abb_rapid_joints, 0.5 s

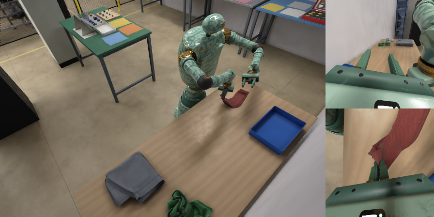R joints 107 30 -112 123 111 -85 -3, 373 -106 910, 0 -1 -100, 87 50 -1, 4. L joints 77 35 -83 108 -150 0 -156, 510 -68 1079, 31 -95 0, -91 -30 -29, 50. Torso joints 306. Base. Camera 845 -1130 1975, -52 42 -75, 68 73 -6
T_ROB_R: MoveAbsJ [106.5,30.4,-112.1,123.4,110.7,-85.3,-2.7], vmax, fine, tool0;
T_ROB_R: g_MoveTo 4.3;
T_ROB_L: MoveAbsJ [77.2,34.7,-83.2,107.5,-149.5,0.0,-155.6], vmax, fine, tool0;
T_ROB_L: g_MoveTo 50.2;
Set_torso [305.7];
Set_base [0.0,0.0,0.0];

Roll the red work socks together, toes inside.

T_ROB_R: MoveAbsJ [112.9,34.8,-109.9,119.1,121.2,-89.6,-9.0], vmax, fine, tool0;
T_ROB_R: g_MoveTo 0.0;
T_ROB_L: MoveAbsJ [77.2,34.6,-83.2,107.5,-149.6,0.0,-155.6], vmax, fine, tool0;
Set_base [0.0,0.2,0.0];
